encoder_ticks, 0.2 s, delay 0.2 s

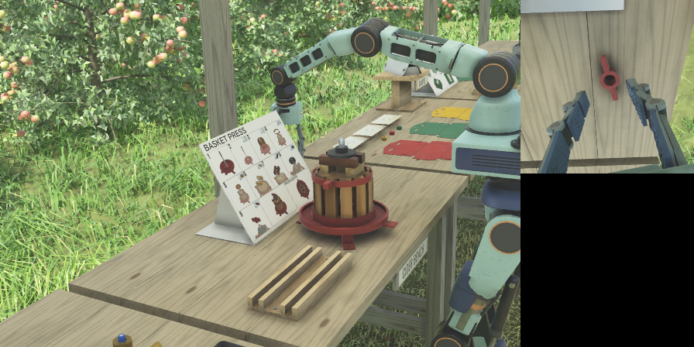R joints 1 70 -14 48 9 61 -113, 708 -100 885, 2 -10 -100, 97 24 -1, 58. Torso joints 424. Base. Camera -308 1741 1509, 50 -81 -31, -86 -51 -6
2054,2846,1885,2590,2153,2747,758,58,424,0,0,2048

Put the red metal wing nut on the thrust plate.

2055,2861,1888,2578,2148,2735,749,61,424,0,0,2048
